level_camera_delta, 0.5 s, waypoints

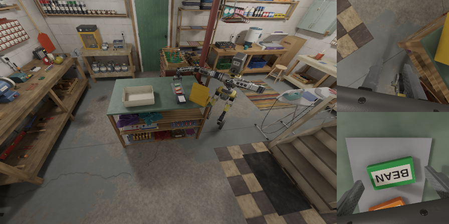R 170 1013 1618, 0 100 0, 93 0 38, 110. L 733 923 1183, -15 97 -21, -80 0 60, 36. Base. Camera 1925, 2 72 70, 100 -3 0

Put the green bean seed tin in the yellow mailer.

R500525500 B500500500
